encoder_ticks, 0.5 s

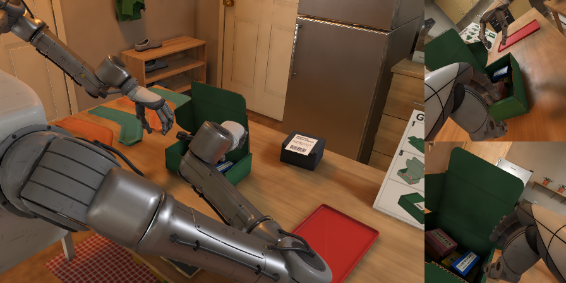R joints 38 46 -56 127 3 -67 77, 622 -86 145, 38 26 -89, 89 15 42, 39, tips 14 23 134, 25 79 135, 6 79 135, -11 79 131. L joints 90 71 -121 111 8 10 70, 595 178 122, 11 -18 -98, -36 91 -21, 39, tips 14 -23 134, 25 -79 135, 6 -78 135, -11 -79 131. Torso joints 739. Base. Camera -106 -634 700, 67 55 -50, 65 -76 3
2485,2570,1410,3492,2081,1291,2919,39,14,23,134,25,79,135,6,79,135,-11,79,131,3074,2861,669,3308,2144,2167,2839,39,14,-23,134,25,-79,135,6,-78,135,-11,-79,131,739,0,0,2048

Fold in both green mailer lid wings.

2411,2705,1494,3477,2187,1530,2930,39,14,23,134,25,78,135,6,79,135,-11,79,131,2866,2951,907,3347,2238,2087,2856,39,14,-23,134,25,-78,135,6,-78,135,-11,-79,131,739,0,0,2048
